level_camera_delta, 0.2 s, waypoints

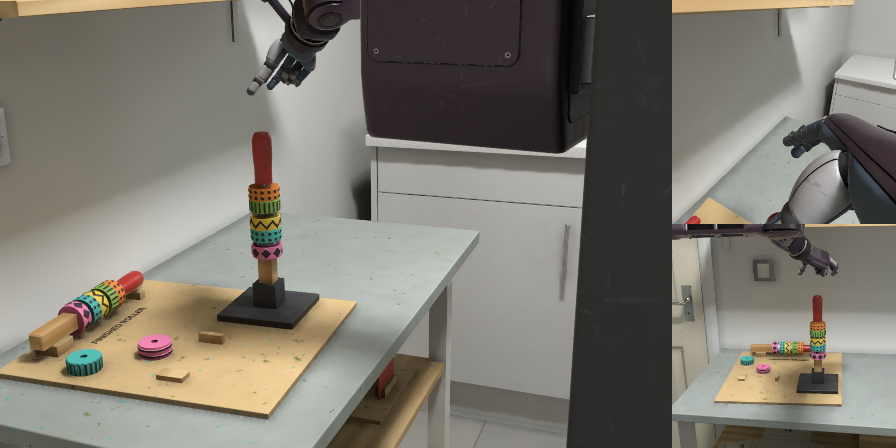R -118 160 1273, -63 76 11, 17 -1 99, 81, tips 12 -10 103, 20 90 104, 5 86 105, -8 34 55, -18 33 50. Base. Camera 541, -1 29 96, 100 2 0

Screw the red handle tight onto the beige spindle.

R500500500t500499500i500500500m500504500r500500499l501500499 B500500500
